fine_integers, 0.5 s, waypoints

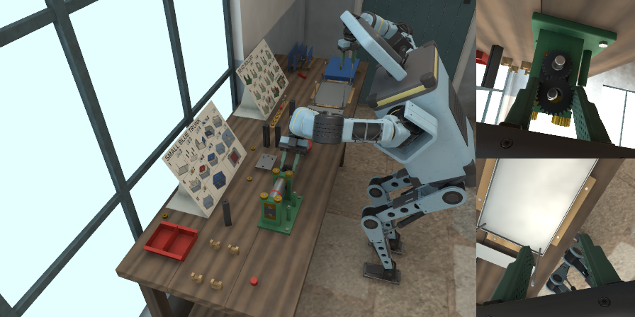R 381 -393 205, 0 0 -100, -75 -67 -1, 52. L 458 415 109, -1 84 -54, -100 -1 -1, 37. Base. Camera 133 1520 1083, 34 -70 -62, -92 -38 -7
38117,-39268,20461,-28626,12824,-33,5221,45812,41482,10906,-16246,15993,8857,3750,0,0,0

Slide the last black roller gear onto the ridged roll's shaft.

38116,-39269,20464,-28627,12823,-36,5221,45905,42338,10705,-16266,16076,8892,2576,2,5,0
